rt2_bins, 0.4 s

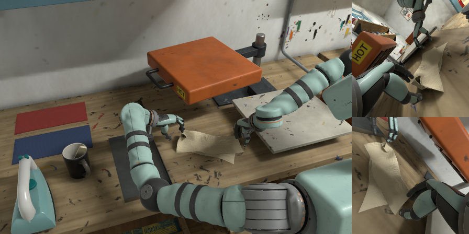R 492 64 46, 2 0 -100, 100 7 2, 32, tips 12 17 104, 18 61 105, 3 62 105. L 591 278 55, 7 -33 -94, -19 92 -34, 40, tips 13 -13 105, 18 -65 106, 3 -66 106. Camera -271 556 832, 75 -24 -61, -32 -95 -1

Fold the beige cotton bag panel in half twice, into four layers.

0 128 125 138 128 128 103 154 128 128 128 128 128 128 128 128 128 119 130 136 145 134 174 128 128 128 128 128 128 128 128 128 128
